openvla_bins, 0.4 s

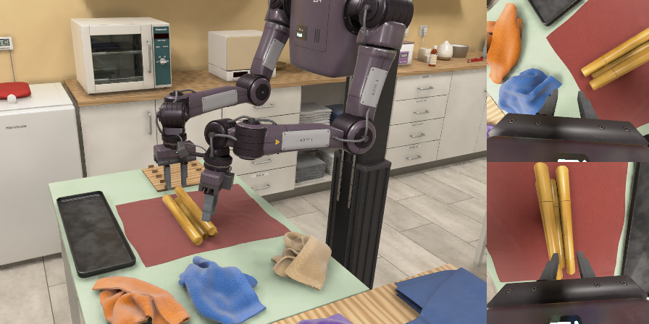R -195 63 1361, -2 93 38, -90 15 -41, 35. L -86 127 1172, -17 94 30, 19 -26 95, 38. Base. Camera 1482, 2 -93 -38

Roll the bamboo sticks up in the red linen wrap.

111 121 132 128 128 128 81 107 124 134 119 178 144 88 128 128 128
